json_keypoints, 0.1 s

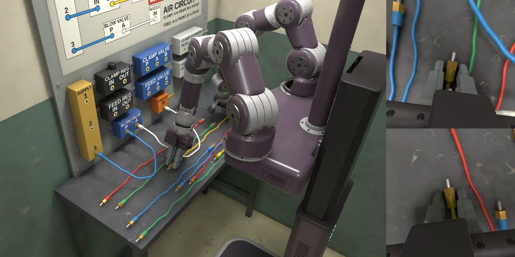R 378 -307 838, -1 -43 -91, -100 1 0, 23. L 375 111 837, -2 42 -91, 100 1 -1, 23. Base. Camera -219 857 1693, 45 -67 -59, -81 -58 3
{"right": {"points": [378.5, -255.8, 946.9, 399.1, -307.0, 838.3, 356.4, -306.6, 838.4]}, "left": {"points": [376.7, 60.4, 946.3, 396.3, 111.2, 837.2, 353.2, 110.7, 837.8]}, "base": [0.0, 0.0, 0.000]}

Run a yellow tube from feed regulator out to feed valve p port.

{"right": {"points": [378.3, -255.8, 947.5, 399.6, -306.9, 838.9, 356.9, -306.5, 838.8]}, "left": {"points": [376.4, 60.3, 946.0, 396.2, 110.9, 836.9, 353.1, 110.5, 837.4]}}
